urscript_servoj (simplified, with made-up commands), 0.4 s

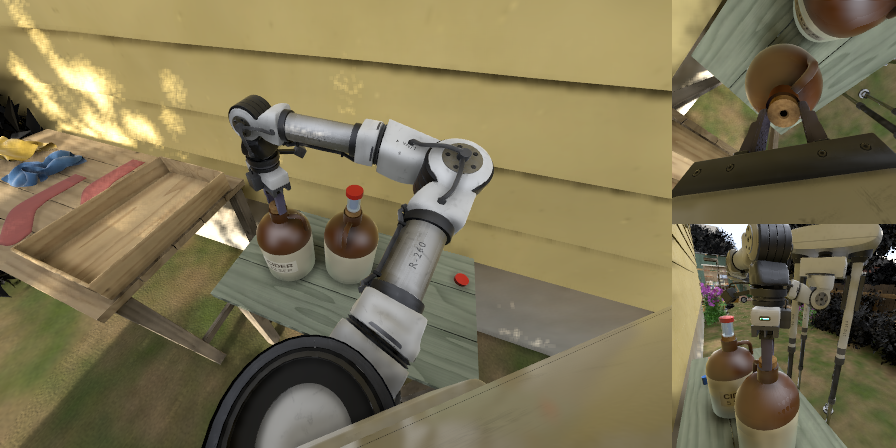R joints 57 105 -82 109 -73 92 -61, 699 1 279, 0 0 -100, -91 -42 0, 41. Torso joints 598. Camera 244 -23 687, 63 -19 -75, -29 -96 0
servoj([0.9862, 1.8360, -1.4326, 1.9041, -1.2793, 1.6098, -1.0571])
rq_move(160)
set_torso([0.598])

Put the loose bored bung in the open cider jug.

servoj([0.9873, 1.8347, -1.4345, 1.9070, -1.2810, 1.6075, -1.0559])
rq_move(125)
